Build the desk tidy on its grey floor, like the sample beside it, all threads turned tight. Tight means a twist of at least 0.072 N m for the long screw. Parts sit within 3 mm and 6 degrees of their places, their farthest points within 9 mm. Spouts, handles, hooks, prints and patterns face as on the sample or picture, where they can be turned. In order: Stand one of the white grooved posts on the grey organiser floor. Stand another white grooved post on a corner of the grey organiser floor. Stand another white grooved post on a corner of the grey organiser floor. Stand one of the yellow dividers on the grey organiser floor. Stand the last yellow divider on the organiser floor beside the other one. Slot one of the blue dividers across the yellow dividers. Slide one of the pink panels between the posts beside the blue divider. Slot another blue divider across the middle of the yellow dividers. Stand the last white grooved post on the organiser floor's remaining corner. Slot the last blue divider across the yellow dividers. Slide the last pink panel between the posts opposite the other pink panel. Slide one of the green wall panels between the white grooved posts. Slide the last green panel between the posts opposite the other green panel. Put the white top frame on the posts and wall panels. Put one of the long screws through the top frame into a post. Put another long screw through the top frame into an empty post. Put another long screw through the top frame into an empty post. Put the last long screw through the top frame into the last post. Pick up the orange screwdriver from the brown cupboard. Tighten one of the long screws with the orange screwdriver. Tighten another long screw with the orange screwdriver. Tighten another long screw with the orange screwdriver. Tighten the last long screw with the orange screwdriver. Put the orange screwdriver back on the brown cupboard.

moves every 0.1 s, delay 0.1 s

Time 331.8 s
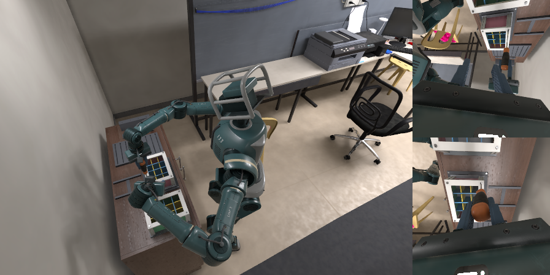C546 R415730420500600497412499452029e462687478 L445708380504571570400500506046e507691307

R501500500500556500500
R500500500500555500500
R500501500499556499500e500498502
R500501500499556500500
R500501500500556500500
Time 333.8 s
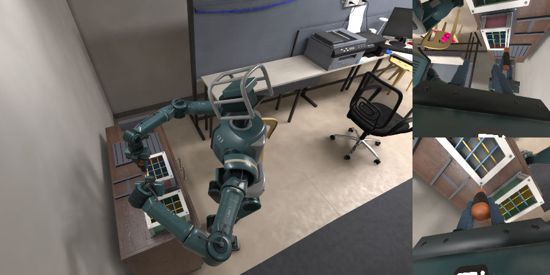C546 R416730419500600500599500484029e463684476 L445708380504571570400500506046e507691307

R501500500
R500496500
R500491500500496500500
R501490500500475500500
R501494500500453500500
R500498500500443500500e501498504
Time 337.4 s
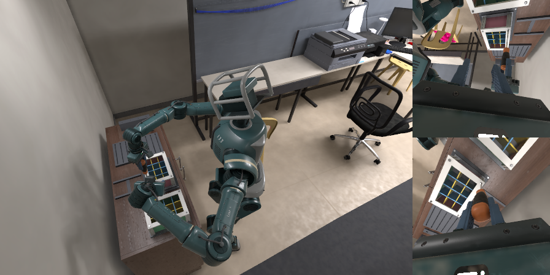C546 R416730420501600498458498409029e462687478 L445708380504571570400500506046e507691307

R500500500500542500500
R500500500500542500500
R500500500500540500500
R500500500500532500500
R500500501499524500500
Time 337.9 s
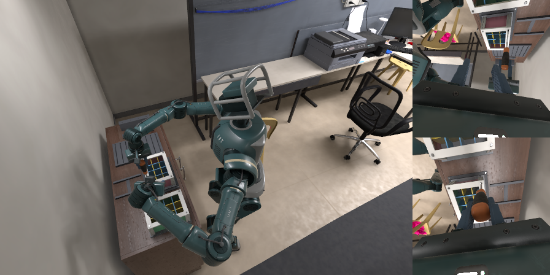C546 R416730419500600497409499458029e462687478 L445708380504571570400500506046e507691307

R500500501499520500500e499497503
R500500500500519500500
R500500499500515500500
R500500500500509500500
R500500500500507500500
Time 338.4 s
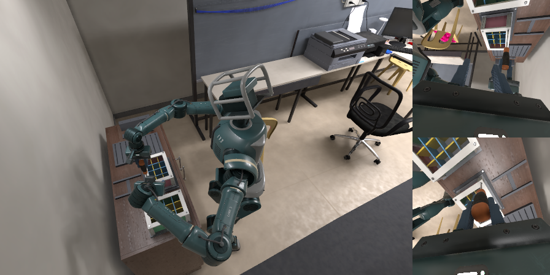C546 R416730420499600497400499499029e462686479 L445708380504571570400500506046e507691307

R500500500500507500500
R500500500500507500500
R500500500500506500500
R500500500500507500500
R500500500500507500500
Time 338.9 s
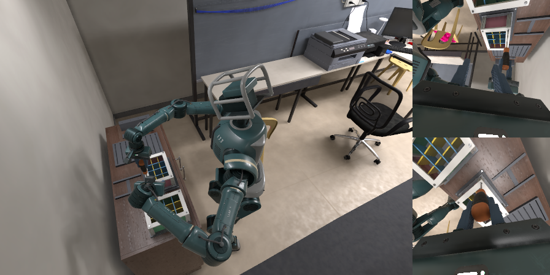C546 R416730420499600497401499512029e462686479 L445708380504571570400500506046e507691307

R500500500500507500500
R500500500500507500500
R499500500500507500500
R500500500500500500500
hold
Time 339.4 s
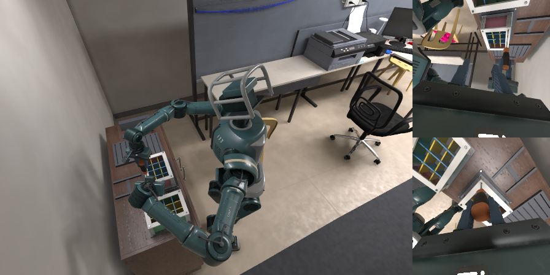C546 R416730420499600497403500524029e462686479 L445708380504571570400500506046e507691307

hold
hold
hold
R500493500500499500500
R500485500500498500500
R499478502500496500500
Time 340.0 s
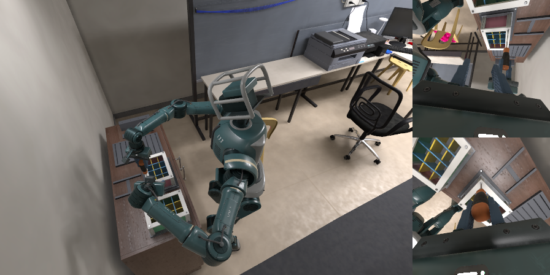C546 R416730420499600497402500522029e462686479 L445708380504571570400500506046e507691307

R498476507500492500500
R491483520500484500500
R484491535500476500500
R480497544500470500500
R479499548500467500500e496499530
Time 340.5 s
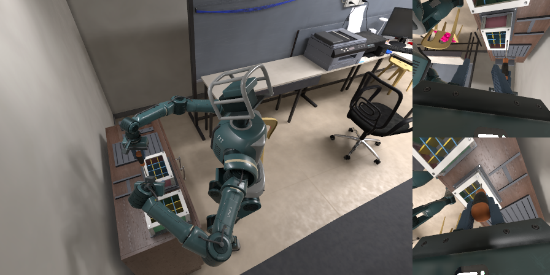C546 R412720428499600497400499498029e462682483 L445708380504571570400500506046e507691307

R479500548501466500500e499499528
R479499548501467501500e499499525
R480499546500468500500
R481499543500470500500
R486500532500477500500
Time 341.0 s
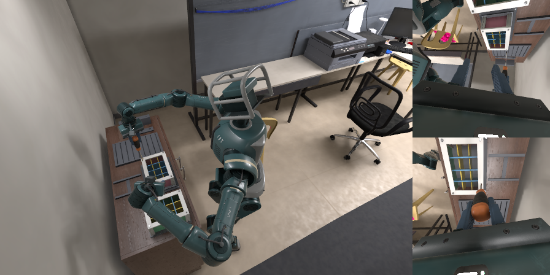C546 R402720454500600497419499441029e461682498 L445708380504571570400500506046e507691307

R491500520500486501500
R496500509500493501500
hold
hold
hold
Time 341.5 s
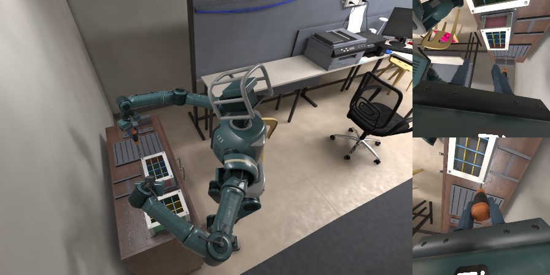C546 R398720464500600497435498424029e461683502 L445708380504571570400500506046e507691307

hold
hold
R500499499
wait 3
R502506500500513500500
R503512500501527500500
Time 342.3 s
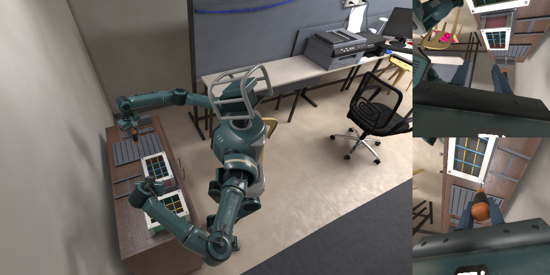C546 R398720464500600497435498424029e461683501 L445708380504571570400500506046e507691307

R502517501500533499500
R500518501500531499500e500507505
R500517501500522500500
R500513500500515500500
R500507500500520500500
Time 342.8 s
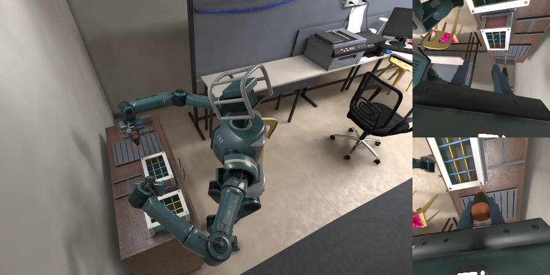C546 R399728464500600498407499464029e461687505 L445708380504571570400500506046e507691307

R500502500500530500500
R500501500500542500500
R500501500500551500500e500498501
R500501500500555500500
R500501500500555500500
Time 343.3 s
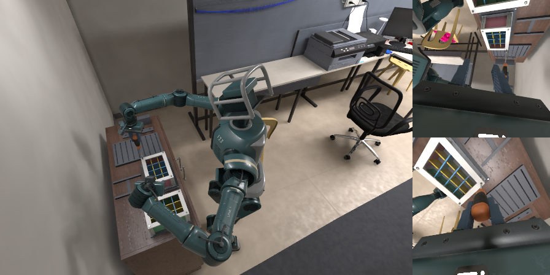C546 R399730464499600498401499516029e461688505 L445708380504571570400500506046e506691307

R500501500500555500500
R500501500500555500500e501500501
R500501500500555500500
R500501501500555500500
R500501500500556500500e500497498
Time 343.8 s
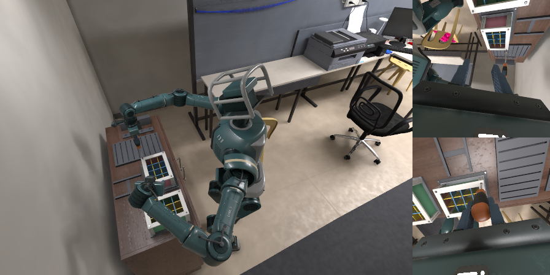C546 R399730464498600499471500596029e461688505 L445708380504571570400500506046e507690307

R500501500500556500500
R500501500500555499500
R500501500500555499500
R500501500500555500500
R501501500500555500500e500498499
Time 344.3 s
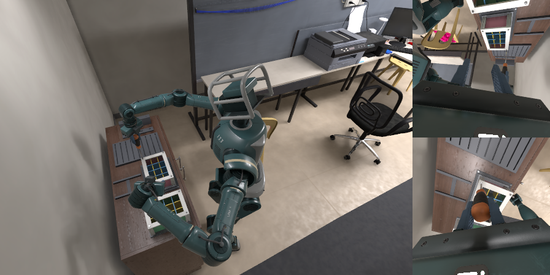C546 R399730464499600500567501574029e460687504 L445708380504571570400500506046e507691307

R500501500500555500500
R500501500500555499500
R500501500500556499500
R500501500500551500500e500499499
R501496500500532500500
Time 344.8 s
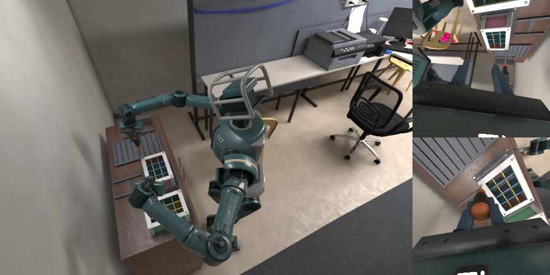C546 R399730464500600500598500482029e460687503 L445708380504571570400500506046e507691307

R500492500500508500500
R500491500500478500500
R500494500500454500500
R500497500500443500500
R500499500500441500500e501497502
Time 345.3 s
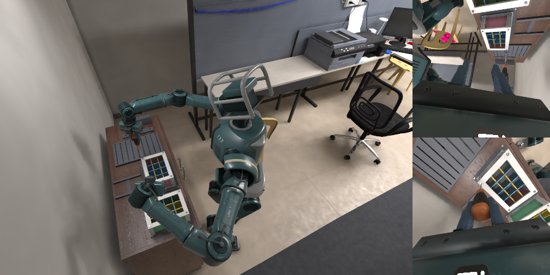C546 R399727464500600500599500488029e460686503 L445708380504571570400500506046e507691307

R500500500500441500500
R500499501500441500500
R501500500500440500500
R500500500500440500500e500499502
R500500500501440500500
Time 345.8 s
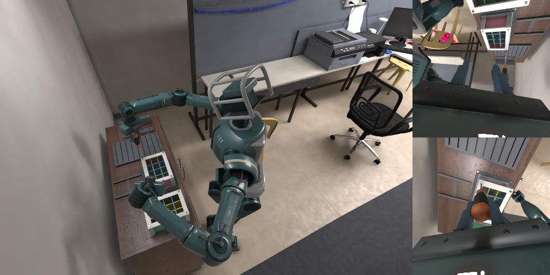C546 R399727464499600500556501583029e461686504 L445708380504571570400500506046e507691307

R500499501501441500500
R500500500500440500500
R500500500500440500500e500498501
R500500500500441500500
R500499501500441500500
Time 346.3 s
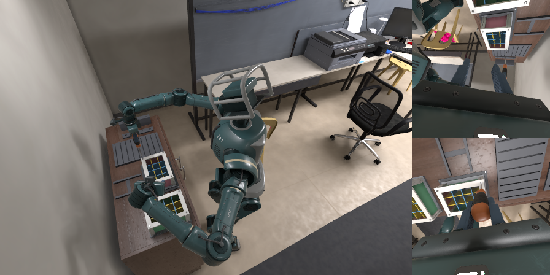C546 R399727464498600499461501592029e461686505 L445708380504571570400500506046e507691307

R500500501500440500500
R500500500500440500500
R500500500500441500500e501498500
R500500499500440501500
R499499500500440501500
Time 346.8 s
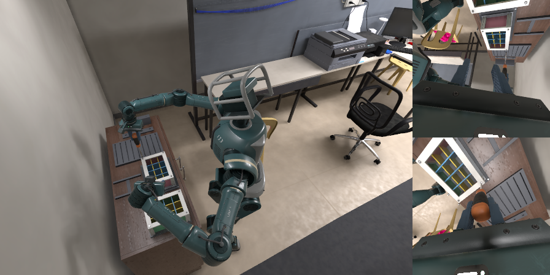C546 R399727464500600497400500497029e461686505 L445708380504571570400500506046e507691307

R500500500501441500500
R500502500501441500500
R500504499500445500500e500500498
R500507500500468500500
R500507500500495500500
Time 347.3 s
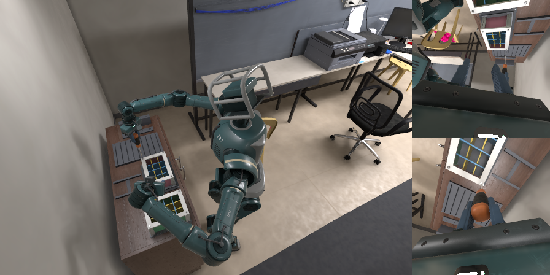C546 R399728464501600498448499415029e460687503 L445708380504571570400500506046e507691307

R500506500500516500500
R500502500500530500500
R500501500500543500500
R500501500500552500500e501498503
R500501501500555500500
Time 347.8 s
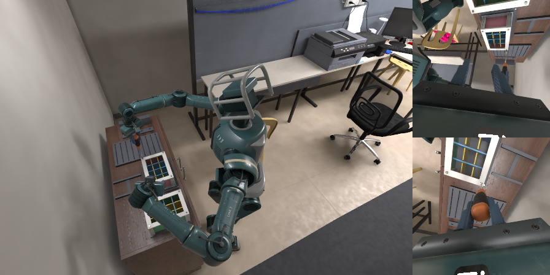C546 R399730464500600498437499423029e460688504 L445708380504571570400500506046e507691307

R500501501500556500500
R500501501500556500500
R500501500500555500500
R500501500500556500500e500498501
R500501500500556500500
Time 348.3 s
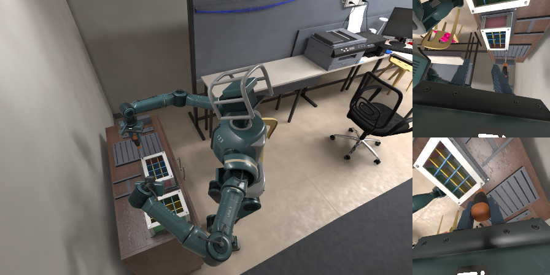C546 R399730464499600498403499523029e460688506 L445708380504571570400500506046e507691307

R500501500500555500500
R500501500500556500500
R500501500500556500500e500498499
R500501500500555500500
R500501500500555499500
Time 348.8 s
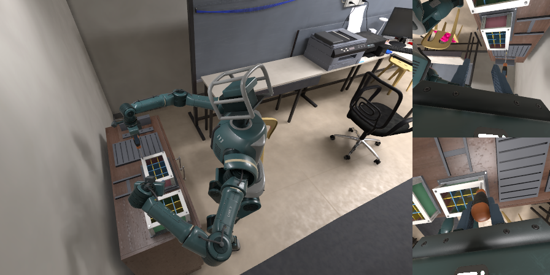C546 R399730464498600499470500595029e461688506 L445708380504571570400500506046e507691307

R500501500500556499500
R500501500500556500500e500498498
R500501500500556500500
R500501500500556499500
R500501500500555499500
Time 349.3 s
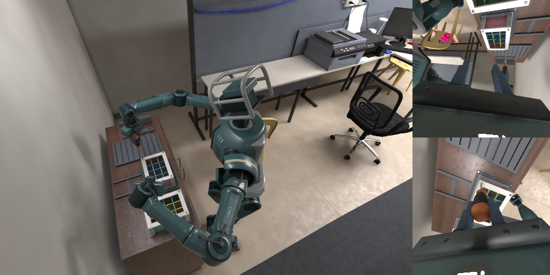C546 R399730464498600500567501575029e461687505 L445708380504571570400500506046e507691307

R500501500500555500500e501499500
R500501500500555500500
R500501500500555500500
R500501500500552500500
R500501500500533500500
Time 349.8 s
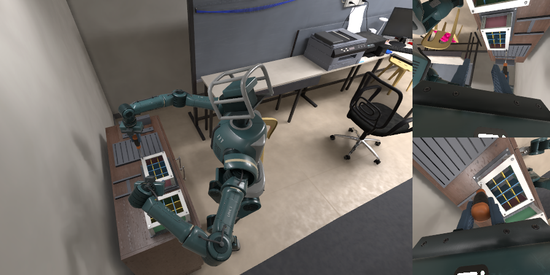C546 R399730464500600500598500482029e460687503 L445708380504571570400500506046e507690307

hold
R500501500500502500500
hold
hold
R500496500
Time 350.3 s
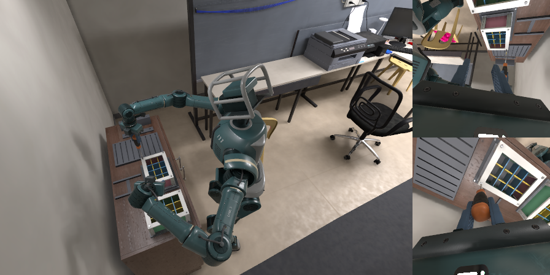C546 R399730464500600500589500453029e460688503 L445708380504571570400500506046e507690307

R500492500500495500500
R500491500500475500500e501493499
R500494500500453500500e501492499
R500497500500442500500
R500499500500441500500
